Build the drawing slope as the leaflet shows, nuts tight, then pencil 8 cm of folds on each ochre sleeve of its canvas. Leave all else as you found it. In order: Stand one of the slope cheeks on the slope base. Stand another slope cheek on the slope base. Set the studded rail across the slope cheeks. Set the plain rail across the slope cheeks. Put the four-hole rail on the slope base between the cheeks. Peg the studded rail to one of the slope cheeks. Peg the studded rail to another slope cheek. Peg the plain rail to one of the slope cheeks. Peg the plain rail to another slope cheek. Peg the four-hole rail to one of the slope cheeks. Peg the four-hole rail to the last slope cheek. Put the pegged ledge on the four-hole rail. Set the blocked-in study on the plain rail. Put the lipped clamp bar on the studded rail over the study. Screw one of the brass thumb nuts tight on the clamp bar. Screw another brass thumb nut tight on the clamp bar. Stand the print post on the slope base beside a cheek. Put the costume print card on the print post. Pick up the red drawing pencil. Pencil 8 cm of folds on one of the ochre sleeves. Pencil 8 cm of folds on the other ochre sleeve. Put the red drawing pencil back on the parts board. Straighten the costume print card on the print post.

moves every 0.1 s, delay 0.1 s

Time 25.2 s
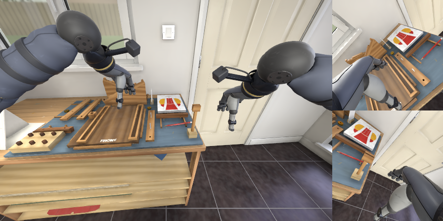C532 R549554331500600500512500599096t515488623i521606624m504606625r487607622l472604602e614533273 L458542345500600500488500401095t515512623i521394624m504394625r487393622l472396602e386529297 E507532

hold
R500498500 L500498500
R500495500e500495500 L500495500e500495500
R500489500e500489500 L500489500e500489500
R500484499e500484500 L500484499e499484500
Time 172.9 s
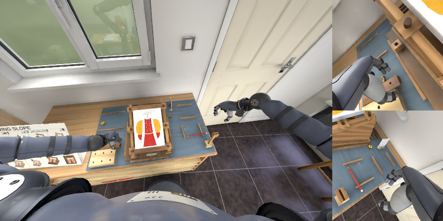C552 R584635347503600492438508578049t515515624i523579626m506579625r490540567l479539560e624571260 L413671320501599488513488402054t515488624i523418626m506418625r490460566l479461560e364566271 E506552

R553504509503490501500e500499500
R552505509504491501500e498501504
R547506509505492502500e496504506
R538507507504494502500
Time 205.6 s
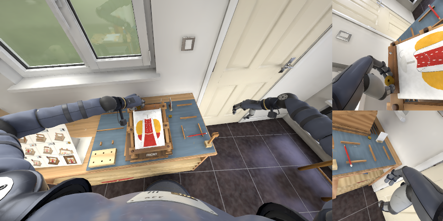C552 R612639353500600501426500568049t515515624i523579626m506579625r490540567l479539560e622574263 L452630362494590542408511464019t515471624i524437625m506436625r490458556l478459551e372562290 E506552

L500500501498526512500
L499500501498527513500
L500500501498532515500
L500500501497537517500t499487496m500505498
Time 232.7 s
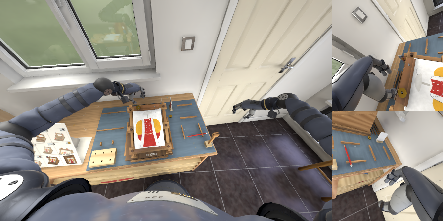C552 R612639353500600501426500568049t515515624i523579626m506579625r490540567l479539560e623574262 L455615366509599515432517429040t515481625i524426626m506425625r490460566l479461559e375575288 E506552

L509496504498518497500
L508497505499518497500
L508498506501518497500
L508499507502518496500
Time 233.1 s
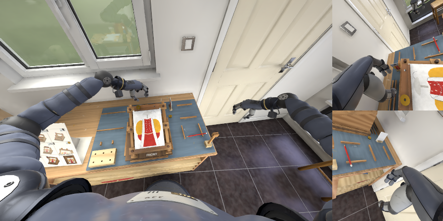C552 R612639353500600501426500568049t515515624i523579626m506579625r490540567l479539560e622574263 L460613368516598508416518449040t515481625i524426626m506425625r490460566l479461559e379575293 E506552

L507501506502517496500e513505512
L506502506503517496500e514506511
L504503505503513497500e512505509
L502502502502506498500
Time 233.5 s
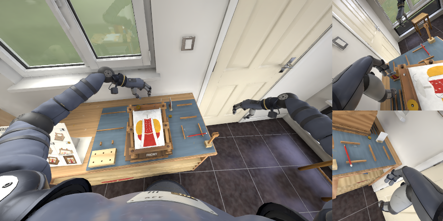C552 R612639353500600501426500568049t515515624i523579626m506579625r490540567l479539560e622573262 L463613371524597506407524473040t515481625i524426626m506425625r490460566l479461559e385578298 E506552

hold
hold
hold
hold
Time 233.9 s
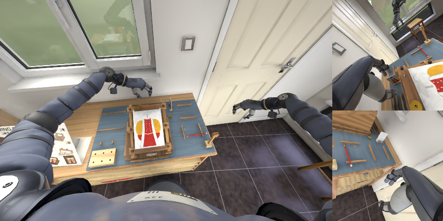C552 R612639353500600501426500568049t515515624i523579626m506579625r490540567l479539560e622574263 L464614371526596506406527479040t515481625i524426626m506425625r490460566l479461559e387579299 E506552

hold
L499501500
hold
hold
hold
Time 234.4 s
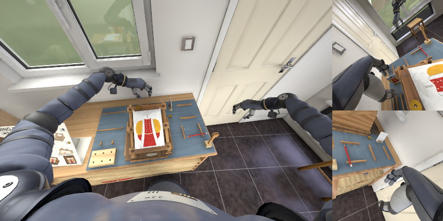C552 R612639353500600501426500568049t515515624i523579626m506579625r490540567l479539560e622574263 L463614371526596506406526479040t515481625i524426626m506425625r490460566l479461559e387579299 E506552

B500500503
B500500514
B500500529
R498499501 L498500500 B500500543
R497499501500499499500 L496500500 B500500554
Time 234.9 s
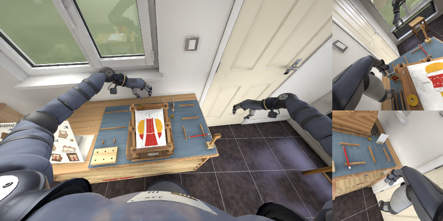C552 R612639353500600501426499568049t515515624i523579626m506579625r490540567l479539560e621574265 L463614371525597506406526479040t515481625i524426626m506425625r490460566l479461559e384579297 E506552

R497499501 B500500563
B500500569
R499500500 B500500571
L500499499 B500500571
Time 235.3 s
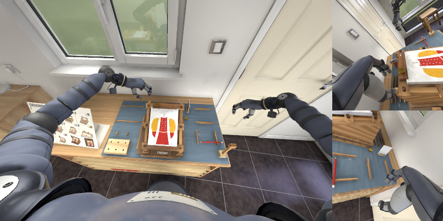C552 R612639353500600501426500567049t515515624i523579626m506579625r490540567l479539560e621574266 L463614371526596506406526479040t515481625i524426626m506425625r490460566l479461559e384579296 E506552

B499500568
B499500562
B500500552
B500500540
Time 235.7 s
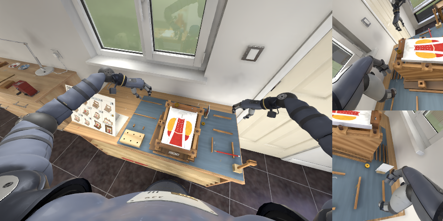C552 R612639353500600500426500567049t515515624i523579626m506579625r490540567l479539560e622574263 L463614371526596506406527479040t515481625i524426626m506425625r490460566l479461559e386578299 E506552

R502500499 L502500500 B500500527
L503500500 B500500513
R503500498 L503500500
hold
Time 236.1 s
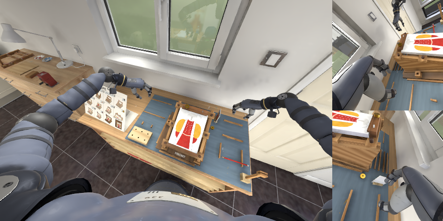C552 R612639353501600500426500567049t515515624i523579626m506579625r490540567l479539560e623573262 L463614371526596506406527479040t515481625i524426626m506425625r490460566l479461559e387579299 E506552

hold
hold
hold
R486506493500507499500
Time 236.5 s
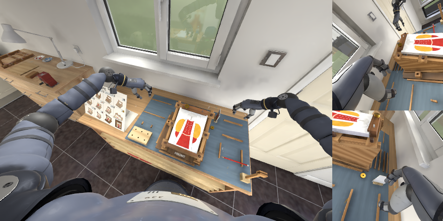C552 R612639353500600501426500567049t515515624i523579626m506579625r490540567l479539560e622573263 L463614371526596506406526479040t515481625i524426626m506425625r490460566l479461559e387579299 E506552

R473513486500515499500
R468522485501518500500
R468528489501518501500
R470533494500518503500
